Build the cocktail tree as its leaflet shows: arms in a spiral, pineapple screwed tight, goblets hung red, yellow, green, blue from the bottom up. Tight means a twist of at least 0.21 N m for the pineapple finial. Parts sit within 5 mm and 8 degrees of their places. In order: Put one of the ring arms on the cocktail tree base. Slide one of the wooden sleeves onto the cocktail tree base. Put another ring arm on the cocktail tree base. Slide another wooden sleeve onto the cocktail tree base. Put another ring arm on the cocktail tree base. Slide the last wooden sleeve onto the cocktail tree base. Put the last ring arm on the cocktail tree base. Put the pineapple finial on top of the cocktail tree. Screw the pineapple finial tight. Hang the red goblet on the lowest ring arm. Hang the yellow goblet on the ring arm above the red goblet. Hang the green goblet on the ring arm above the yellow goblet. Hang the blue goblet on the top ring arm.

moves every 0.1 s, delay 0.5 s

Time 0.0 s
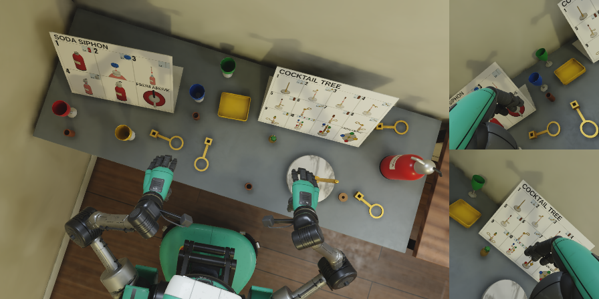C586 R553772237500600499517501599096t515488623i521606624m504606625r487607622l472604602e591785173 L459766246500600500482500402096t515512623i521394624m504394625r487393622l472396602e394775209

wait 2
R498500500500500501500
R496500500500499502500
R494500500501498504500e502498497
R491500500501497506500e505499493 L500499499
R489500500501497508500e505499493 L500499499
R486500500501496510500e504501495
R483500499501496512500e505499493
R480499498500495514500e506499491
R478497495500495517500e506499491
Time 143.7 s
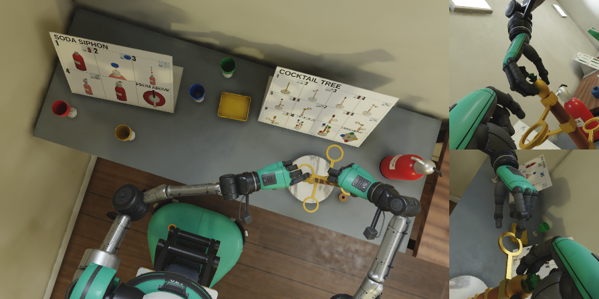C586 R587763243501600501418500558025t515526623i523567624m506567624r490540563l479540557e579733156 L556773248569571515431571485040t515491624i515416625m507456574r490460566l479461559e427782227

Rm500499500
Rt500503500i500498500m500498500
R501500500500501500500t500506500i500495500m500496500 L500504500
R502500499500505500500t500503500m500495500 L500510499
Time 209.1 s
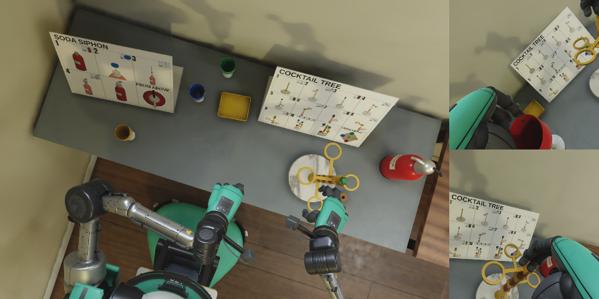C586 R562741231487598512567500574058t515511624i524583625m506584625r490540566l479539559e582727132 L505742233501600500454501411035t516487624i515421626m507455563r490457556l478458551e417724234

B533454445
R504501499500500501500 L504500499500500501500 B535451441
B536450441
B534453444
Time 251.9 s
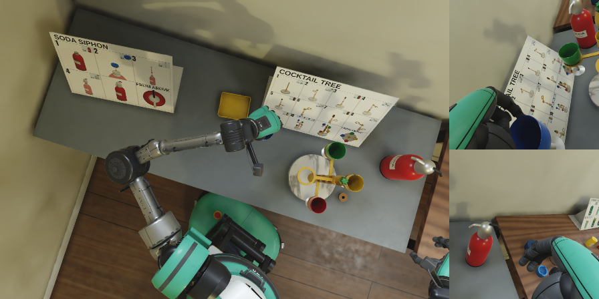C586 R638741199492598516589500546058t515511624i524583625m506584625r490540566l479539559e621727100 L534753278500600500411500454035t515488624i515421625m506455563r490457556l478458551e440743260

L534493463
L525499471
L515504482
L506502492
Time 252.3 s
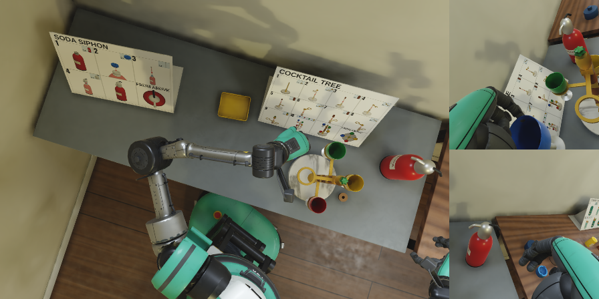C586 R638741199492598516589500546058t515511624i524583625m506584625r490540566l479539559e621727100 L551746262500600500411500454035t515488624i515421625m506455563r490457556l478458551e458737264

hold
hold
hold
L501502500
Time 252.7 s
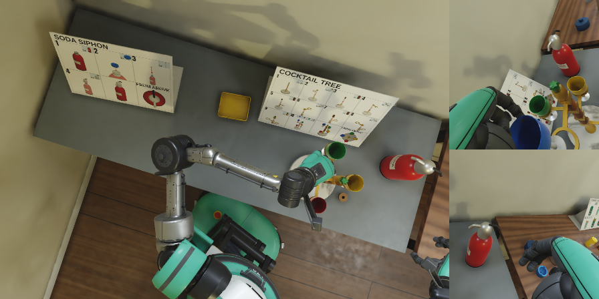C586 R638741199492598516589500546058t515511624i524583625m506584625r490540566l479539559e621727100 L564745248500600500411500454035t515488624i515421625m506455563r490457556l478458551e470733264

L502504501
L502504501
hold
hold
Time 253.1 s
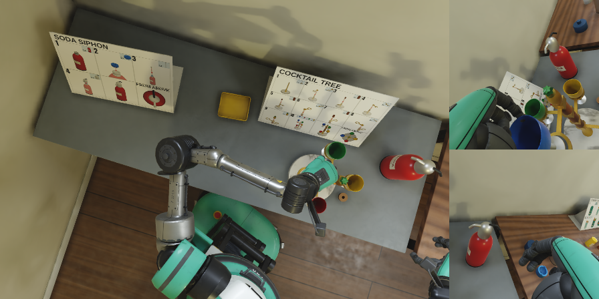C586 R638741199492598516589500546058t515511624i524583625m506584625r490540566l479539559e621727100 L565745247500600500411500454035t515488624i515421625m506455563r490457556l478458551e471733264

hold
L499502500501500500500
L499505500
L500509500501500501500
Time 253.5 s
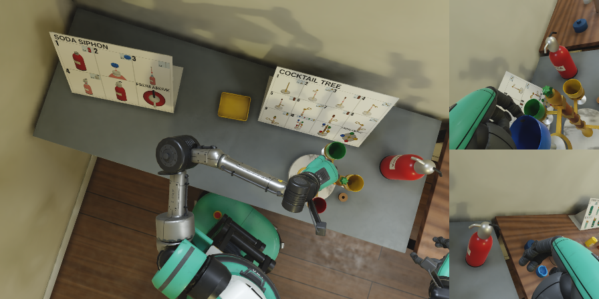C586 R638741199492598516589500546058t515511624i524583625m506584625r490540566l479539559e621727100 L565746248500600500411500454035t515488624i515421625m506455563r490457556l478458551e471733264

L500514500
L500522499
L500530500
L500533500
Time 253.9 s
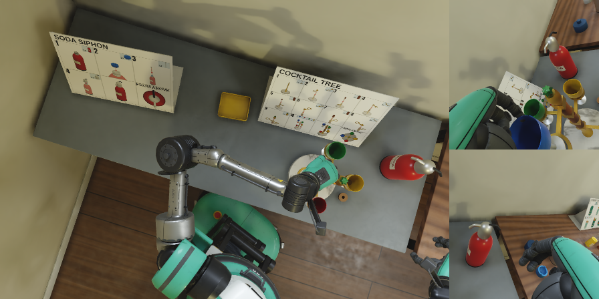C586 R638741199492598516589500546058t515511624i524583625m506584625r490540566l479539559e621727100 L565747248500600501411501454035t515488624i515421625m506455563r490457556l478458551e470734264

L499531500
L499522500
L500512499
hold
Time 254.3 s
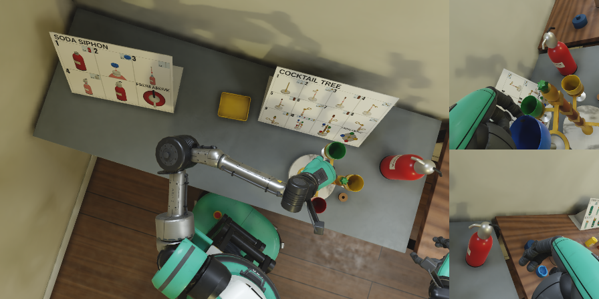C586 R638741199492598516589500546058t515511624i524583625m506584625r490540566l479539559e621727100 L565754248499600502411500454035t515488624i515421625m506455563r490457556l478458551e469738264

hold
Lt499486499i502514498
L499500500
Lt499489499i501511499
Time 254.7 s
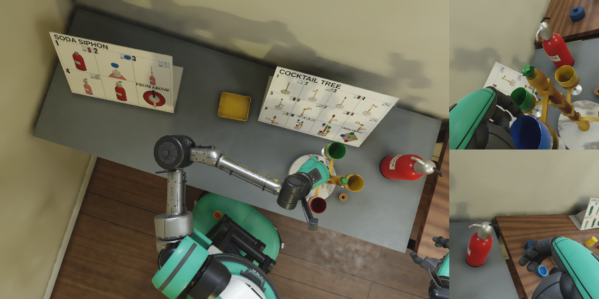C586 R638741199492598516589500546058t515511624i524583625m506584625r490540566l479539559e621727100 L565765248499600502411500454035t515488624i515421625m506455563r490457556l478458551e467742265

Lt500496500i500504500
Lt501501500i499500500
L500499500t501502500i500499500
Lt501502500i500499500
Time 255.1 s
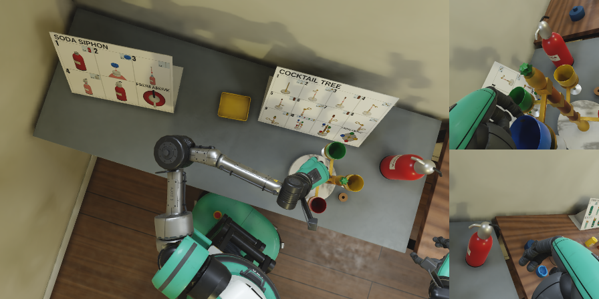C586 R638741199492598516589500546058t515511624i524583625m506584625r490540566l479539559e621727100 L565766248499600502411500454035t514488624i515421625m506455563r490457556l478458551e467742265

Lt500502500i500498500
L500498500t500505500i500494500m500500502r500501501l500501501
L500489500t500507500i500492500m500501506r500501502l500501504e501491499
L499477499t500505500m500502507r500502506l500501503
L495464497m500501507r500501504l501502506
L489457494m500500506r500501507l500500503
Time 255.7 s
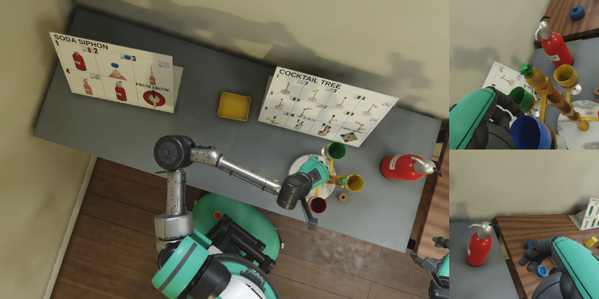C586 R638741199492598516589500546058t515511624i524583625m506584625r490540566l479539559e621727100 L565766248499600502411500454038t515490624i515418626m506455563r490457556l478458551e467742265

L476458490r500501505l500500503
L464465486l500500502
L457474483
L456480482r500500501
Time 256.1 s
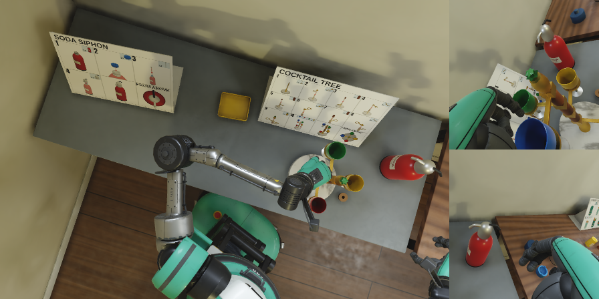C586 R638741199492598516589500546058t515511624i524583625m506584625r490540566l479539559e621727100 L565758247499600502411500454047t515496624i515411626m506457570r490459561l478460555e468738265

L463486485l501500501e474494495
L472490489
L485494493
hold
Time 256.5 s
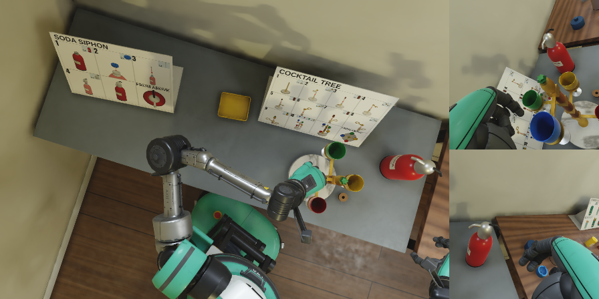C586 R638741199492598516589500546058t515511624i524583625m506584625r490540566l479539559e621727100 L552743242500600502411501454048t515496624i515411626m506456574r490460565l478461558e461733263

hold
hold
hold
hold
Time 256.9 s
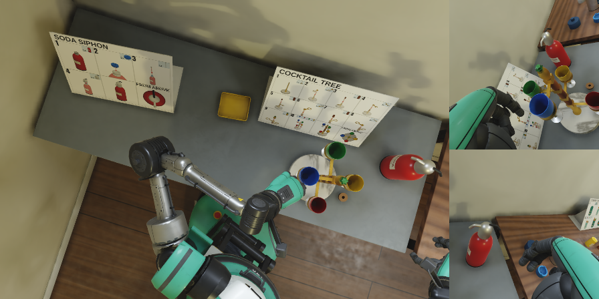C586 R638741199492598516589500546058t515511624i524583625m506584625r490540566l479539559e621727100 L540738237500600502411501454048t515496624i515411626m506456574r490460566l479461559e453731262

hold
hold
hold
hold
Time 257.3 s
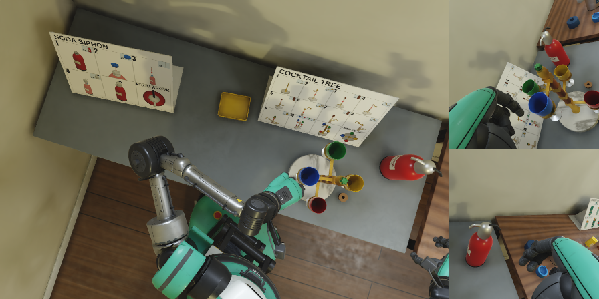C586 R638741199492598516589500546058t515511624i524583625m506584625r490540566l479539559e621727100 L540738237499600502411500454048t515496624i515411626m506456574r490460566l479461559e453731262

hold
hold
hold
hold
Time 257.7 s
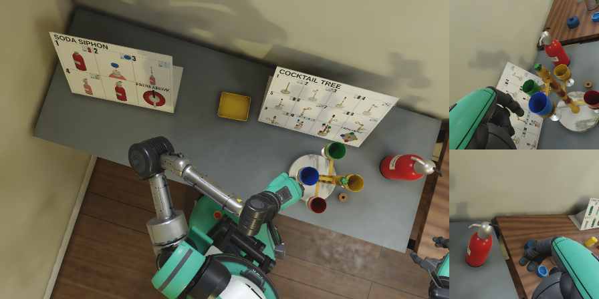C586 R638741199492598516589500546058t515511624i524583625m506584625r490540566l479539559e621727100 L540738237499600502411500454048t515496624i515411626m506456574r490460566l479461559e453731262

hold
hold
hold
hold
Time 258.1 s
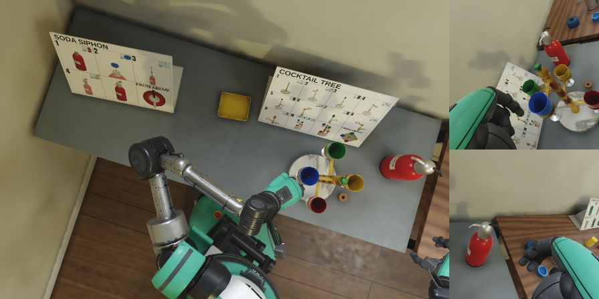C586 R638741199492598516589500546058t515511624i524583625m506584625r490540566l479539559e621727100 L540738237499600502411500454048t515496624i515411626m506456574r490460566l479461559e453731262

done
